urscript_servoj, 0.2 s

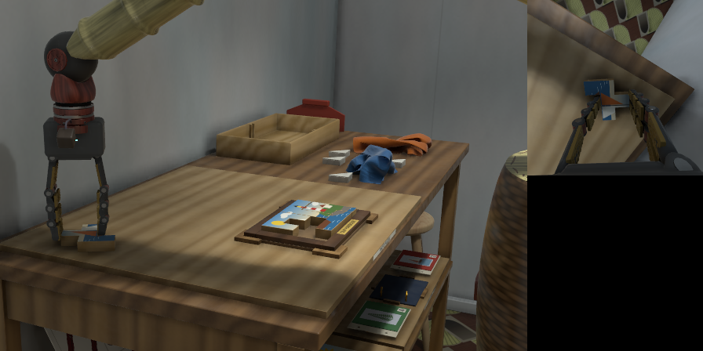R joints -6 66 13 42 -1 59 63, 843 77 846, 0 -1 -100, 84 54 0, 58. Torso joints 283. Base. Camera 107 974 1226, 39 -88 -25, -91 -41 2
servoj([-0.0971, 1.1558, 0.2213, 0.7339, -0.0131, 1.0212, 1.1053])
rq_move(143)
set_torso([0.283])
set_base([0.000, 0.000, 0.0000])

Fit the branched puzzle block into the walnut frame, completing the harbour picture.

servoj([-0.0961, 1.1432, 0.2219, 0.7414, -0.0130, 1.0256, 1.1041])
rq_move(168)
set_base([0.000, 0.000, 0.0001])
